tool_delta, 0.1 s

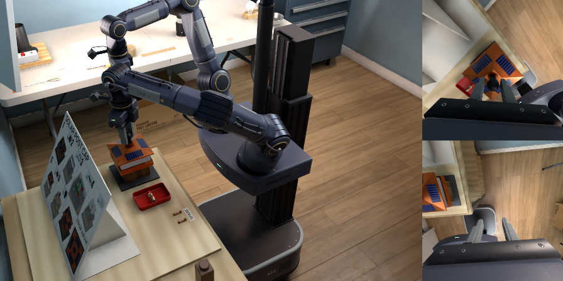R -329 749 1264, 0 100 0, -48 0 88, 42. L -283 804 1029, 0 100 0, 31 0 95, 34. Base. Camera 978, -1 62 78, 100 1 0

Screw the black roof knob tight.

R500500500500500500500 L500500501500500490506
